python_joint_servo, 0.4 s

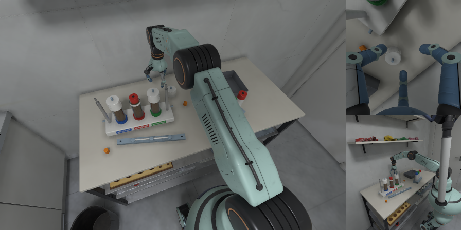R joints -3 58 46 2 70 -6, 678 48 155, 1 4 -100, 99 14 2, 70, tips 0 -43 146, 37 21 146, -37 21 146. Torso joints 305. Base. Head -19 55. Camera 38 187 747, 54 -19 -82, -33 -95 0
arm.servo_j([-0.057, 1.011, 0.801, 0.032, 1.217, -0.098])
arm.gripper.move(0.070)
arm.move_thumb(0.000, -0.043, 0.146)
arm.move_index(0.037, 0.021, 0.146)
arm.move_middle(-0.037, 0.021, 0.146)
torso.move(0.305)
base.move(0.000, 0.000, 0.000)
head.move(-0.333, 0.961)

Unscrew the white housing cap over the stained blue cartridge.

arm.servo_j([-0.154, 0.887, 0.909, 0.077, 1.228, 0.735])
arm.move_thumb(0.000, -0.044, 0.146)
arm.move_index(0.038, 0.022, 0.147)
arm.move_middle(-0.038, 0.021, 0.146)
